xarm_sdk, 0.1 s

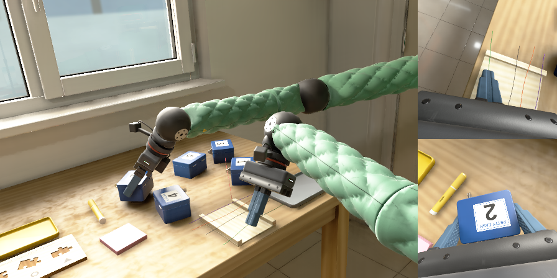R 1051 299 44, 61 6 -79, 11 -99 0, 90. L 712 414 31, 30 52 -80, 87 -50 0, 0. Camera 590 1049 448, 29 -90 -33, -96 -27 -9
right.set_servo_cartesian([1050.5, 299.4, 43.9, 179.8, -37.9, 6.2])
right.set_gripper_position(693)
left.set_servo_cartesian([712.0, 414.5, 30.9, -180.0, -36.6, 60.0])
left.set_gripper_position(0)

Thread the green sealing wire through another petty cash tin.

right.set_servo_cartesian([1044.6, 298.7, 76.9, 180.1, -37.6, 8.0])
right.set_gripper_position(615)
left.set_servo_cartesian([712.2, 412.3, 63.1, -180.4, -33.4, 56.6])
